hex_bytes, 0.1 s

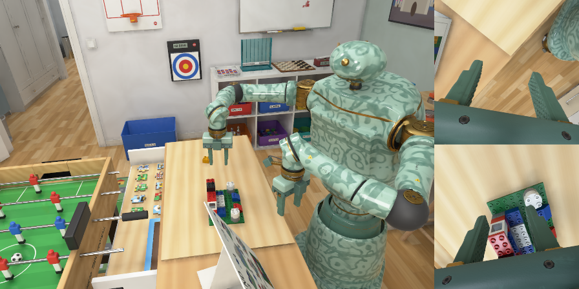R -22 634 985, -1 100 -1, 100 1 -7, 47. L 195 629 703, 0 100 0, 83 0 56, 60. Base. Camera 780, -2 49 87, 100 4 0

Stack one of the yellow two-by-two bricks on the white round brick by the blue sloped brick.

91678D7F77EA804822923800800800800800800752800800800
